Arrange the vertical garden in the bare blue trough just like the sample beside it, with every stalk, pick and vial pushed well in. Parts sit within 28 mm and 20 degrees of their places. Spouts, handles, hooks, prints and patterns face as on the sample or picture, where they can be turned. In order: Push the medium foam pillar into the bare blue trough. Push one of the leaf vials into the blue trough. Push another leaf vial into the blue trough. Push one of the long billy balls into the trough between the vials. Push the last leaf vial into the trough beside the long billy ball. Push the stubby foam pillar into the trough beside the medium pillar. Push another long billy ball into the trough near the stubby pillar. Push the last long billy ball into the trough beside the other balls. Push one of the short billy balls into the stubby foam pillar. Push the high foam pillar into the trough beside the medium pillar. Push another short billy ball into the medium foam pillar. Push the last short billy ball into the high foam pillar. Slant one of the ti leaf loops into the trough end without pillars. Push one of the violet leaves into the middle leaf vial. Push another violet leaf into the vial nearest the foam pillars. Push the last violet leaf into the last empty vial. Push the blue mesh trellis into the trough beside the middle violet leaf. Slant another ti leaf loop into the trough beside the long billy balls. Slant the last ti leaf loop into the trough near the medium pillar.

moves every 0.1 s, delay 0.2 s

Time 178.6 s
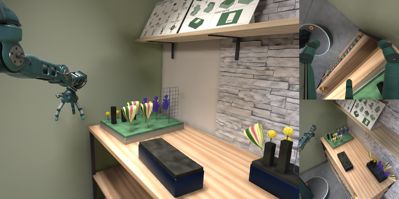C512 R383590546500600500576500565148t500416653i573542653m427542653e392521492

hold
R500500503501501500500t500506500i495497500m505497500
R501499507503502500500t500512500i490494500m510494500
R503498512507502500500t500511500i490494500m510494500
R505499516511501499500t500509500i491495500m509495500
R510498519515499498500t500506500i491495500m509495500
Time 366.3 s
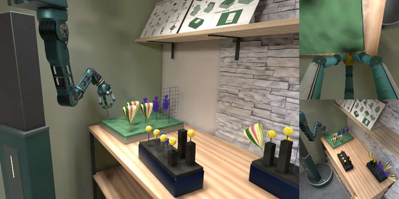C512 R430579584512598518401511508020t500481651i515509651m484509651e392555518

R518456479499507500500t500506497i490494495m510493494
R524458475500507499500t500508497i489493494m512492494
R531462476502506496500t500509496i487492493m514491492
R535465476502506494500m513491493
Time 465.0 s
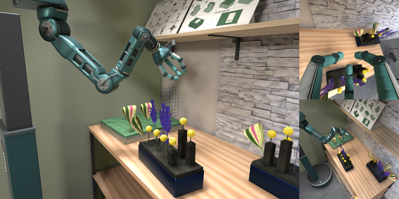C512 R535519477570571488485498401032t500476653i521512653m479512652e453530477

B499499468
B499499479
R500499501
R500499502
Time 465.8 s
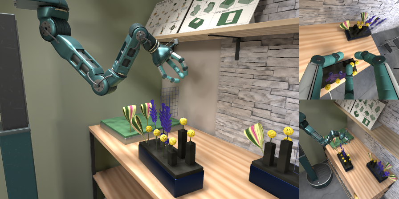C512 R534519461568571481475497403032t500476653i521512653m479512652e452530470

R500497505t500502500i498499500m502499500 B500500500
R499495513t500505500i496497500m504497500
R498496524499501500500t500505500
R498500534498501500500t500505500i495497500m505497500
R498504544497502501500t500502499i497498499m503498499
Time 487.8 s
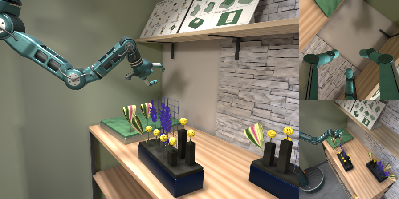C512 R508523514555532577505406535058t500463652i533519653m467519653e422524472

R489506517489486492500
R489507516489486492500
R489508514489486492500
R489508514488486493500
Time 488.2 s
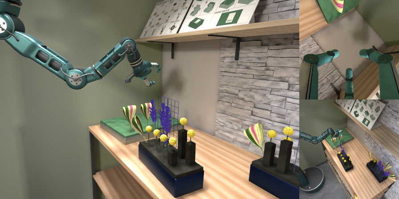C512 R503526521542539582486414549058t500463652i533519653m467519653e422524476

R489508513488486493500
R490509512488485493500
R490510511488485493500
R490509510488486494500
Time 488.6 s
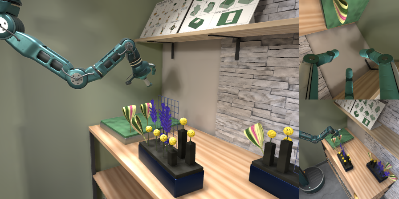C512 R498530527529550582466426558058t500463652i533519653m467519653e421524480

R489510509488486494500
R489510508488486494500
R490511507488486495500
R491510506487485495500
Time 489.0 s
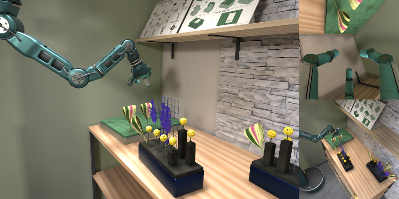C512 R493535530518562577447440560058t500463652i533519653m467519653e420524484

R491510506487485495500
R491509505487486495500
R491509504487486496500
R492509503487485496500
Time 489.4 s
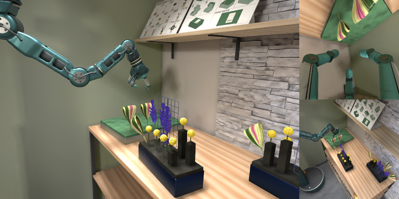C512 R489539533507575566431456557058t500463652i533519653m467519653e420523488

R492509503487485496500
R493508502487486497500
R493507501487486497500
R494507501487486497500
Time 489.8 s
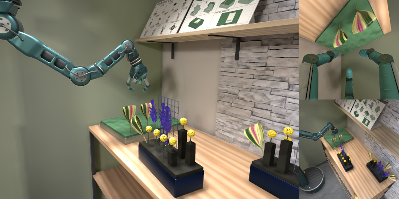C512 R486543533498586551417470548058t500463652i533519653m467519653e419522492

R493507501487485497500
R494506500487485498500
R494505501487486498500
R495505501486486498500
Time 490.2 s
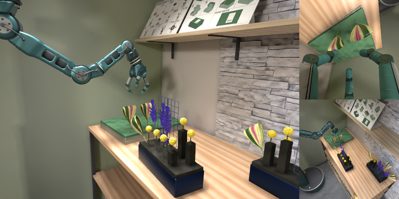C512 R483546533493594533408481533058t500463652i533519653m467519653e418521496

R495504501486486499500
R495504501486486500500
R495503502487485500500
R494503502487485500500
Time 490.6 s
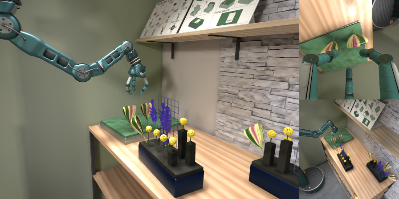C512 R481548533489599511402488517058t500463652i533519653m467519653e418519501

R494502503487486501500
R494503504488488501500
R495504504490490501500
R495505503493492502500
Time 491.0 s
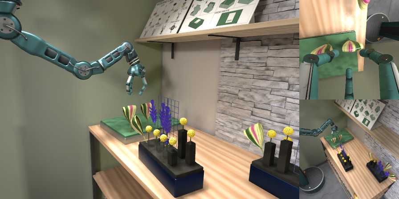C512 R478549533488599490401488499058t500463652i533519653m467519653e416516506

R496505502496495502500
R498504501498498501500
R499502500
hold
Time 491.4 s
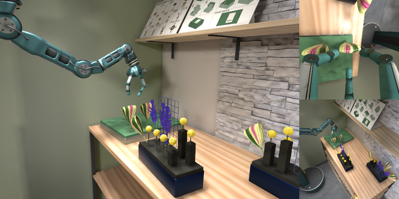C512 R477552534487597482401485492058t500463652i533519653m467519653e416516508

hold
R499507499t500503500i497498500m503499500
R498515498t500503499i496498499m504498499
R497522496t500507499i491495498m509495498
R496524495t500501500i498499500m502499500
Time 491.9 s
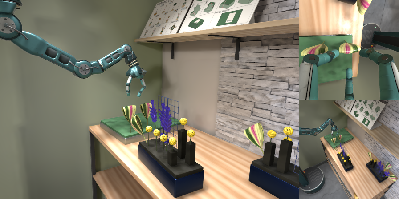C512 R476553534487597482401485492055t500465652i531518653m469518652e415517508

R496525495i501501501m499501501
R496525496
R496526496i502501500
R496525496
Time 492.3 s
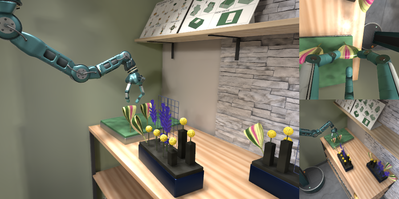C512 R475563532487597482401485492049t500467652i528516652m472516652e412523505

R497523496
R498518496
R498510498
hold
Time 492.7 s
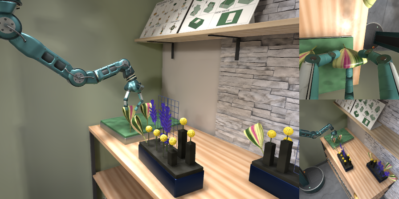C512 R473574530487597482401485492051t500466652i529517652m471517653e409527503

R500500500
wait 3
R500500500t500505500i495497500m505497500
Rt500511500i491495500m510494500
Rt500508500i493496500m507496500
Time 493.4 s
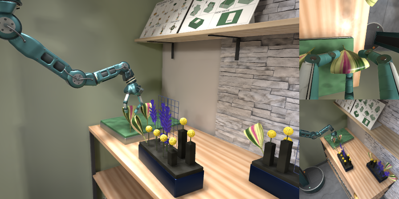C512 R473575530487598482401485492051t500467652i529517652m471517653e409527503

Rt500501499i497498499m504497498
Rt500503497i493496496m509495495
Rt500505497i491495495m512493494
R500496500m511494495
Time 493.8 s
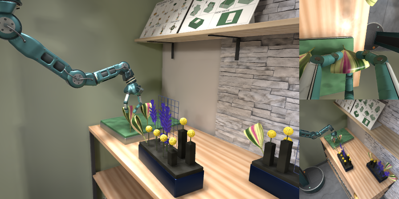C512 R473575530487597482401485492039t500473652i524514652m475514653e409527503

R500489500t500508498i490494496m514492494
R500482500t500509498i489494496m515491494
R500477500t500509497i488493495m517490493
R498476496500502500500t500507497m517490492
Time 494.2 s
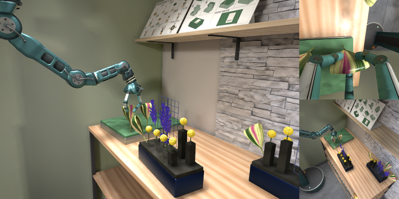C512 R473573530487597482401485492033t500477651i521512651m476514652e409527503

R494479490500505499500i490495496m517490492
R489485481501509499500i491496496m517490492
R484490473501514499500i491496496
R482493469501518499500t500504498i493497497m514491493
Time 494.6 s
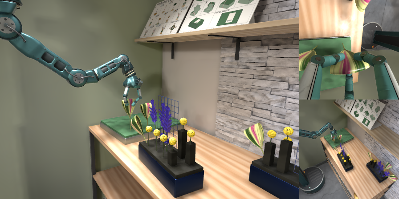C512 R471564527487598483401487496028t500479650i518510650m478513651e409528502

R481495469501519499500t500505498i491496497m515490493
R481496471501519499500i491496497m515490493
R481496473501520499500i491497496m515490493
R483496475501520499500i491497496m515490493
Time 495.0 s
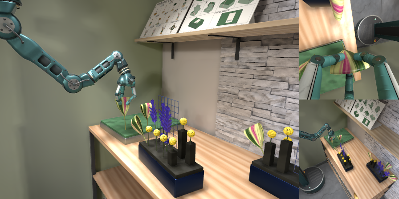C512 R464561515486598489403489521028t500479650i518510650m478512651e404535496

R486497476501519498500i491497496m515490493
R491497477502518495500i491497496m515490493
R498496478502517492500t500503499i494499498m512491494
R502494479502516490500t500501500i496500499m510493496
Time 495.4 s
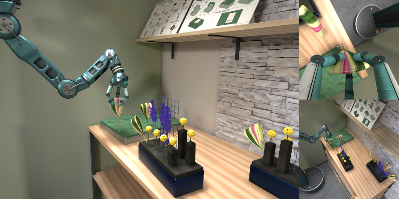C512 R457559505487599496412491547028t500479650i518510650m479512651e401540490

R503494478503516490500i496500499m510493496
R503493478503516489500i496500498m510492495
R503493477503516489500i496500498m510492495
R503492477503516490500i495500499m510492495
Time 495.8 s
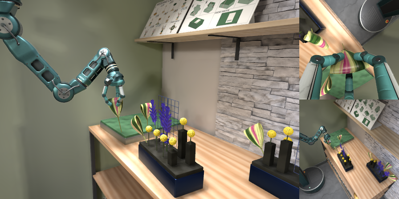C512 R458557495502600502426500567029t500478650i518511651m478513652e398543486

R502493476503516490500i496500499m511492495
R502492476503516490500i495500499m511492495
R502492475503516489500i495500499m511492495
R502491475504516489500i495500499m511492495
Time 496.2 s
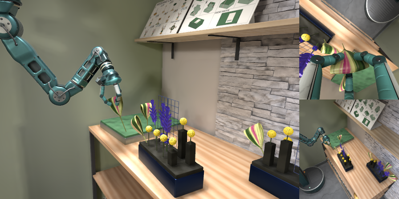C512 R460554486518598504444507583029t500478650i519511650m478512652e396545482

R502490475504516489500i496500499m511492495
R502490475505515490500i496500498m511491494
R502490475505515490500i496500498m511491494
R502490475505516489500i496500498m511491494
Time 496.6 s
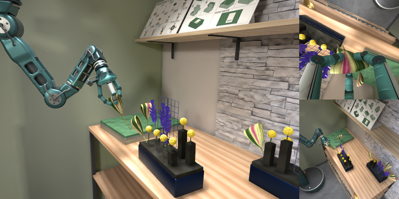C512 R461550475535594504466509594029t500478650i519511651m478512652e394547477

R502490475505515489500i496500499m511491495
R502489476506514489500i496500499m511491495
R503489478507514488500t499502499i496501499m511491494
R504489480508514488500t499502499i496501499m511491494
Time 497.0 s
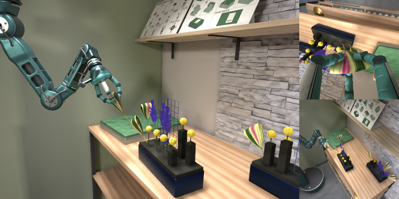C512 R462545464550587502488504599029t500478650i519511650m479512651e392548473

R505489481508513488500t499502499i496501499m511491494
R506488484509511488500t499502499i496501499m511491494
R507488488511510487500t499502499i496501499m511491494
R508488491512509487500t499502499i496501499m511491494
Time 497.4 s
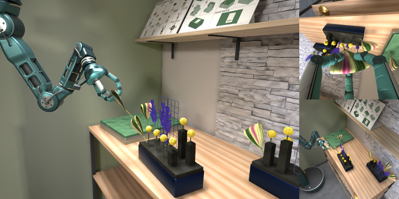C512 R465540456564576500508493599029t500478650i519511650m479512651e391549470

R509488495513508487500t499502499i496501499m511491494
R509488499514506488500t499502499i496501499m511491494
R510488503515505488500t499502499i496501499m511491494
R510488506516504489500t499502499i496501499m511491494
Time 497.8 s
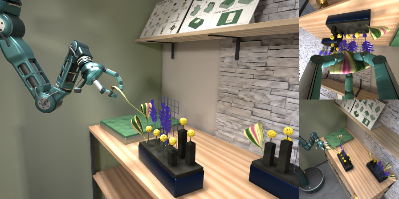C512 R469534453578562504517473595029t500478650i519511650m479512651e391549467

R510489508516503490500t499502499i496501499m511491494
R509488510517502490500i496501499m511490494
R508488511517501490500i496501499m511490494
R507488513518501492500i496501499m511490494
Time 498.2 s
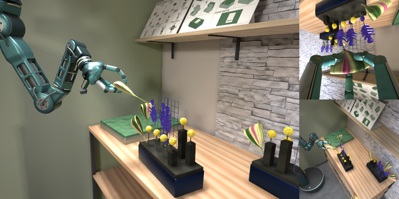C512 R473529456587547513516449585029t500478650i519511650m479512651e391549465

R506488514518500493500i496501499m511490494
R505488514518500494500i496501499m511490494
R504489514519500495500i496501499m511490494
R503489515520500495500i496501499m511490494
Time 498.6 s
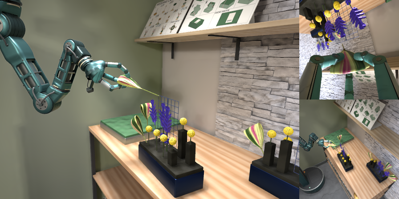C512 R476524461592532522509427568029t500478650i519511650m479512651e391549464

R502490515519499496500i496501499m511490494
R501490515519499497500i496502499m511490494
R500490515519499498500i496502499m511490494
R499490515520499500500i496502499m511490494
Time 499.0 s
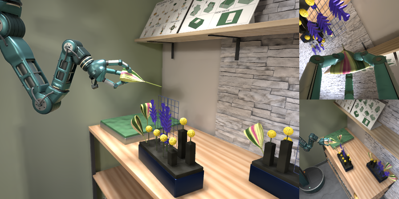C512 R477519468594519529504411545029t500478650i519511650m479512651e391549463

R498491514520499500500i496502499m511490494
R497491514520498501500i496502499m511490494
R496492514519498502500i496502499m511490494
R496492513519498503500i496502500m511490494
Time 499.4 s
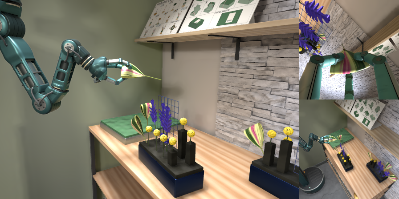C512 R477514474594509534503402518029t500478650i519511650m479512651e391549462

R495493513519498504500i496502500m511489494
R494493513519498505500i496502499m511489494
R493494512518497506500i496502499m511489494
R493495511518497507500i496502499m511489494
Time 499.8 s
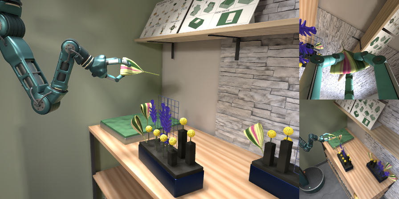C512 R475511480592503538508401490029t500478650i519511651m479512651e391549461

R492495511518497508500i496502499m511489494
R491496511518497508500i496502499m511489494
R490496510517497509500i496502499m511489494
R490497509516497510500t499503499i494501498m512488493
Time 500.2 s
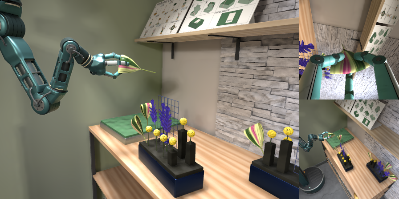C512 R472509485591502542519408465029t500478650i519511650m479512651e391549460

R489497509515497511500t499502500i496502499m511489494
R488499507515497512500i496502500m511489494
R488499506515497513500i496502500m511489494
R488499504514497513500t499504499i494501499m512488493
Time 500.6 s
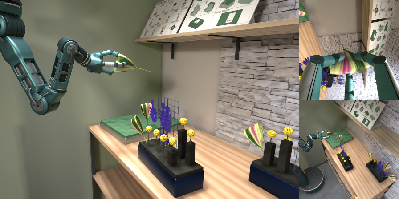C512 R467508489588506547534423446029t500478650i519511650m479512651e391549459

R487500502513498514500t499502499i496502499m511489494
R490500500510499511500i496502499m511489494
R495500500505499506500i496502499m511489494
Ri496502499m511489494
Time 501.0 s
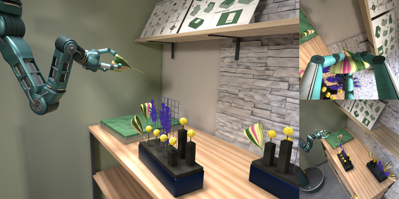C512 R462508491585513551549444433029t500478651i519511651m479512651e391548457

Ri496502499m511489494
Ri496502499m511489494
R498500499503500503500i496502499m511489494
R493500496507500509500i496503499m511488494
